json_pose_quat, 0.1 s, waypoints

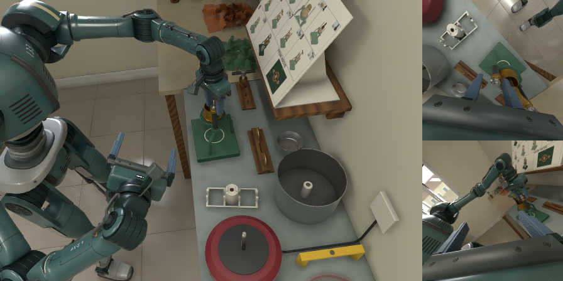R 454 -146 404, -8 98 -16, 91 0 -42, 110. L 571 136 250, 0 -1 -100, -69 72 -1, 42. Base. Camera 677 -550 965, -11 61 -79, 99 11 -6
{"right": {"position": [0.454, -0.146, 0.404], "rotation": [0.561, -0.628, -0.433, -0.322], "gripper": 0.110}, "left": {"position": [0.571, 0.136, 0.250], "rotation": [0.001, -0.375, 0.927, -0.004], "gripper": 0.042}, "base": [0.000, 0.000, 0.000]}

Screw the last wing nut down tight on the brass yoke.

{"right": {"position": [0.454, -0.146, 0.403]}, "left": {"position": [0.568, 0.145, 0.248], "rotation": [0.000, -0.368, 0.930, 0.001]}}
